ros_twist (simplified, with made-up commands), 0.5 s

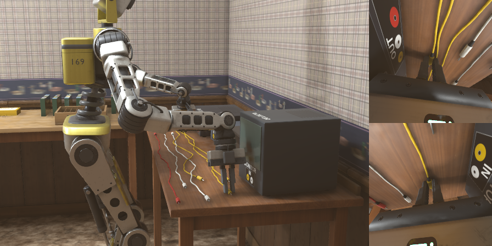R 381 -452 15, 2 -31 -95, 100 -3 3, 10. L 398 410 18, 4 27 -96, -100 4 -3, 11. Base. Camera 9 -1716 489, 18 96 -20, 98 -18 -1

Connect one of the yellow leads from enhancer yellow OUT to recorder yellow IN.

right_twist: {linear: {x: 0.000, y: 0.039, z: 0.054}, angular: {x: 0.00, y: 0.00, z: 0.07}}
right_gripper: {position: 0.000}
left_twist: {linear: {x: -0.004, y: -0.018, z: 0.041}, angular: {x: 0.00, y: 0.00, z: -0.07}}
left_gripper: {position: 0.000}
cmd_vel: {linear: {x: 0.000, y: 0.000}, angular: {z: 0.000}}
